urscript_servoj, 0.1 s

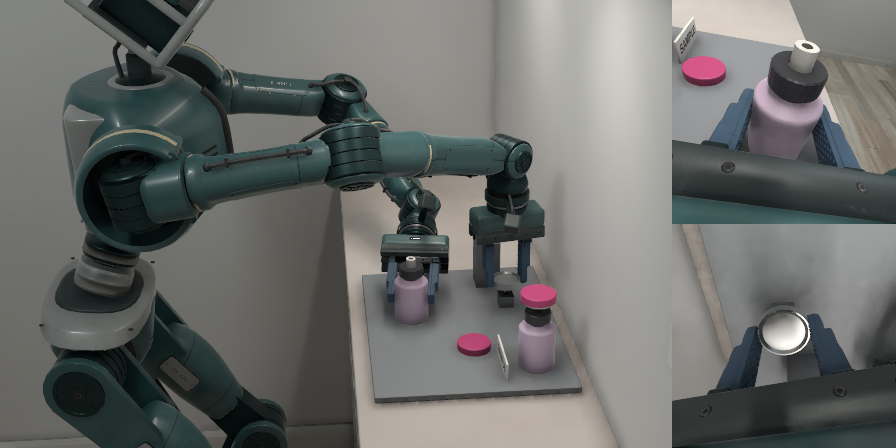R joints 101 5 -123 51 -61 73 118, 596 -76 64, 1 -1 -100, -98 -19 0, 44. L joints 78 23 -109 84 1 32 -111, 441 -108 56, -13 -96 -26, -99 13 0, 53. Torso joints 345. Base. Camera 362 -1681 928, -2 90 -43, 100 0 -4
servoj([1.7647, 0.0910, -2.1506, 0.8960, -1.0599, 1.2774, 2.0537]) # right
rq_move(152) # right
servoj([1.3653, 0.3952, -1.8944, 1.4702, 0.0096, 0.5518, -1.9317]) # left
rq_move(132) # left
set_torso([0.345])
set_base([0.000, 0.000, 0.0000])

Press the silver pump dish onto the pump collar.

servoj([1.8796, 0.1754, -2.1398, 1.1027, -1.0585, 1.2835, 2.1284]) # right
rq_move(176) # right
servoj([1.3656, 0.3950, -1.8946, 1.4707, 0.0095, 0.5507, -1.9314]) # left
rq_move(154) # left
